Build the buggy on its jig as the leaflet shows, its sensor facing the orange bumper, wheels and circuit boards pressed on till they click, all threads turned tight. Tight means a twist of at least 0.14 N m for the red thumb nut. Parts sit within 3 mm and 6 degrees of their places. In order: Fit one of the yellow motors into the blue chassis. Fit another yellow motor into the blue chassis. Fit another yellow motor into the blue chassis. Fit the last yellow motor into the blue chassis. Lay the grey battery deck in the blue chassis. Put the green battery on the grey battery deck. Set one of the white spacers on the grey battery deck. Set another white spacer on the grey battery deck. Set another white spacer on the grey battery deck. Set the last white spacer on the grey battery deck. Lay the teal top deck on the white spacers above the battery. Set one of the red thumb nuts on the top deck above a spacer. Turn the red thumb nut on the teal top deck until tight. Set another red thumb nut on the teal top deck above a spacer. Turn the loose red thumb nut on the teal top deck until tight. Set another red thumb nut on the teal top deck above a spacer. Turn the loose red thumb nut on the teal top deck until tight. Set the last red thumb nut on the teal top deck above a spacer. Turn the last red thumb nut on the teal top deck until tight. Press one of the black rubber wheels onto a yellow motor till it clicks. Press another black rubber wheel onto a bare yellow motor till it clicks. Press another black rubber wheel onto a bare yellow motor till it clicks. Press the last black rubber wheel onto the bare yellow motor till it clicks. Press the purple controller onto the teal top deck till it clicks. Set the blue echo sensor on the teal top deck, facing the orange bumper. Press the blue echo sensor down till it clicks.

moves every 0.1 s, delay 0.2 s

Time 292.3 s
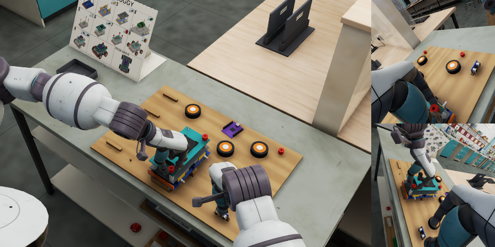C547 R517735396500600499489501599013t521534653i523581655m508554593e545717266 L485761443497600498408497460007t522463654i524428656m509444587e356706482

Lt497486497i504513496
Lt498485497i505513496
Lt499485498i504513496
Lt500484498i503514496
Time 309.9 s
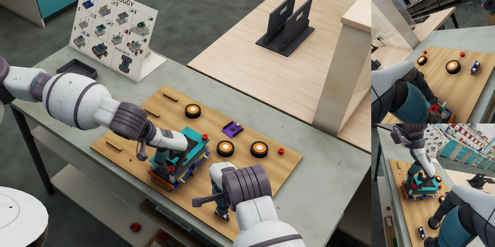C547 R517735396500600499489501599013t521534653i523581655m508554593e545717266 L485761443497600498408497461006t521463654i525429655m509444587e356706482

Lt496485497i504513496
Lt497484498i504514496
Lt499484498
Lt501484498i501514496
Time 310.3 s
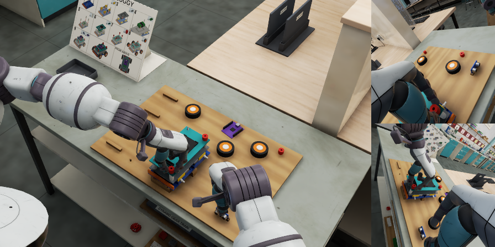C547 R517735396500600499489501599013t521534653i523581655m508554593e545717266 L485760443497600498408496460003t514461654i532431656m509444587e356706482

Lt496496500i503503500
Lt495499500i504500500
Lt495501500i504498500
Lt499503499i501496499
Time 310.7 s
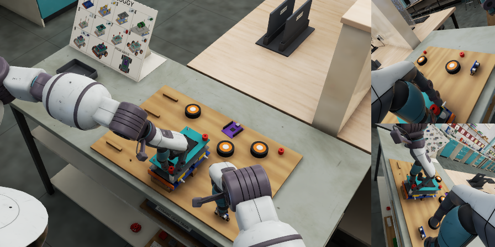C547 R517735396500600499489501599013t521534653i523581655m508554593e545717266 L485760443497600498408496460000t508457654i537435656m509444587e356706482

Lt506507499i494492500
Lt513509499i488491500
Lt515508500i486493501
Lt511502500i491499500
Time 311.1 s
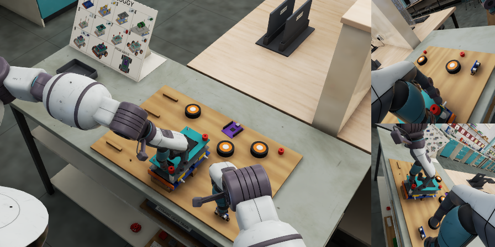C547 R517735396500600499489501599013t521534653i523581655m508554593e545717266 L485761443497600498408496460007t512463654i533427655m509444587e356706482

Lt506494499i497507499
Lt502487498i501513497
Lt501486498i502513497
Lt498488498i502512497
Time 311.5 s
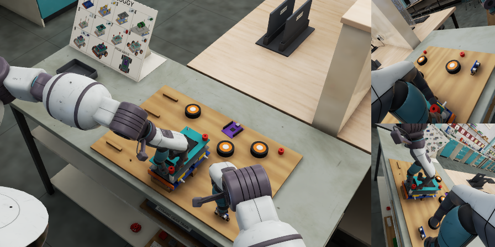C547 R517735396500600499489501599013t521534653i523581655m508554593e545717266 L485761443497600498408496460008t522464653i524428655m509444587e356706482

hold
Lt497488497i503512496
Lt497487497i504513496
Lt497485497i505513496
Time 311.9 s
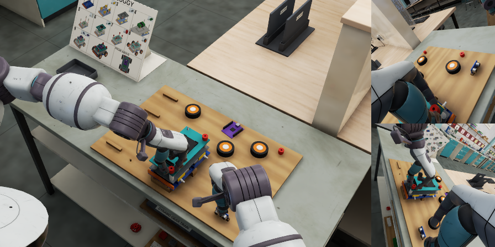C547 R517735396500600499489501599013t521534653i523581655m508554593e545717266 L485761443497600498408497460006t520463654i525429656m509444587e356706482

Lt498484498i505513496
Lt499484498i503514496
hold
Lt503485498i499513496
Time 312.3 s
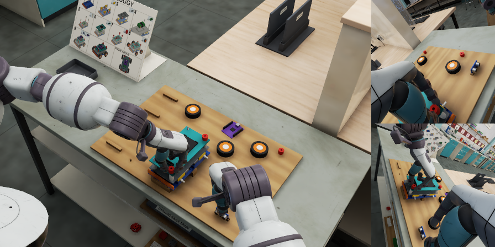C547 R517735396500600499489501599013t521534653i523581655m508554593e545717266 L485761443497600498408496460000t512459654i533433655m509444587e356706482

Lt495498500i503501500
Lt494500500i505499500
Lt497502500i503497500
Lt503506500i497493500
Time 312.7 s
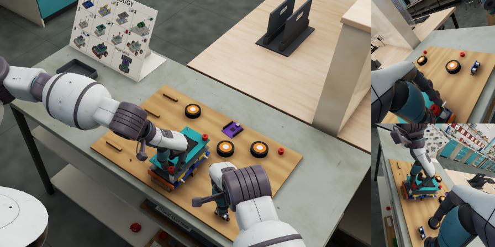C547 R517735396500600499489501599013t521534653i523581655m508554593e545717266 L485761443497600498408496460000t506457654i538435655m509444587e356706482

Lt510509500i490491500
Lt515508499i486492500
Lt513504499i489496500
Lt508497499i495503499
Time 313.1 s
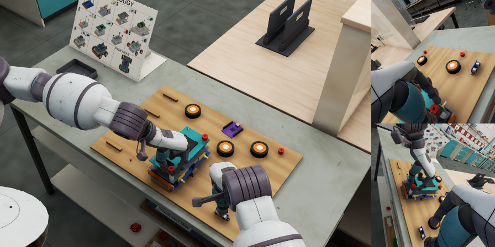C547 R517735396500600499489501599013t521534653i523581655m508554593e545717266 L485761443497600498408496460009t515465654i530426655m509444587e356706482

Lt503490498i500510498
Lt502487498i502514497
Lt499488498
Lt498488498i502512497
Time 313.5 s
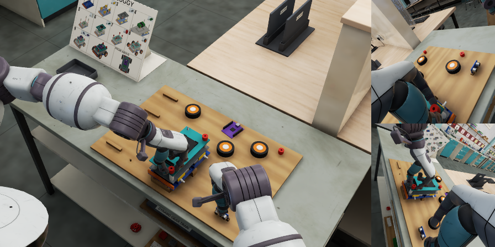C547 R517735396500600499489501599013t521534653i523581655m508554593e545717266 L485761443497600498408496460007t522463653i524428655m509444587e356706482

Lt497488497
L500501500t497487497i504512496
Lt497486497i505513496
Lt497485498i505514496
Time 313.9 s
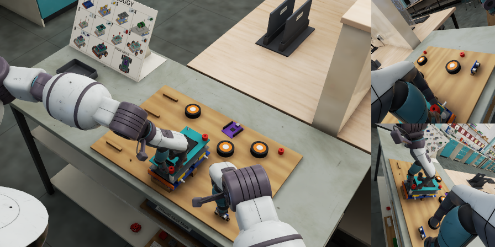C547 R517735396500600499489501599013t521534653i523581655m508554593e545717266 L485761443497600498408497461006t520463654i525429656m509444587e356706482

Lt498484498i503514496
Lt499484498i501514496
Lt501484498i499514496
Lt496496500i502502500
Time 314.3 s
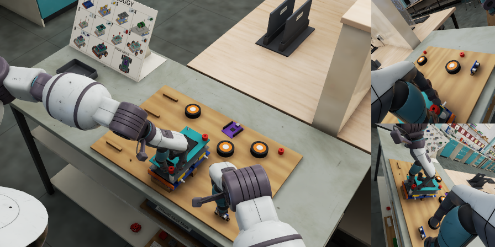C547 R517735396500600499489501599013t521534653i523581655m508554593e545717266 L485760443497600498408497461001t512460654i533433655m509444587e356706482

Lt495500500i504499500
Li504497500
Lt501504500i501495500
Lt508508500i494492500
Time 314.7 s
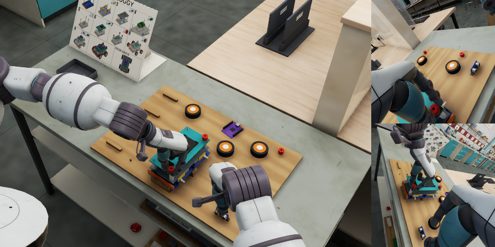C547 R517735396500600499489501599013t521534653i523581655m508554593e545717266 L485761443497600498408496460000t505457654i538434655m509444587e356706482

Lt514509500i487492500
Lt514507499i487494500
Lt510501499i492500499
Lt505493498i498508498
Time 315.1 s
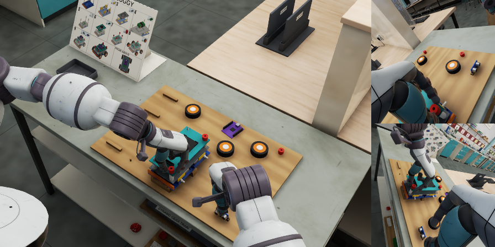C547 R517735396500600499489501599013t521534653i523581655m508554593e545717266 L485761443497600498408496460009t516465654i529426655m509444587e356706482

Lt502487498i501513498
Lt499487498i502513498
Lt498488498i502512497
Lt497488497
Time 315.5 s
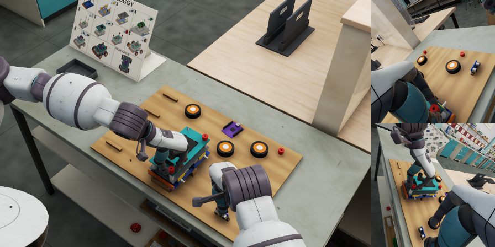C547 R517735396500600499489501599013t521534653i523581655m508554593e545717266 L485761443497600498408497460006t522463654i524429656m509444587e356706482

Lt497487497i503512496
Lt497486497i504512496
Lt497485498i505513496
Lt498484498i504513496
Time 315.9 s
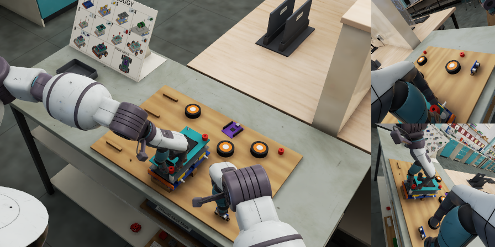C547 R517735396500600499489501599013t521534653i523581655m508554593e545717266 L485761443497600498408497460005t518462654i526430656m509444587e356706482

Lt499484498i502514496
Li500514497
Lt496496500i503503500
Lt495498499i504501499
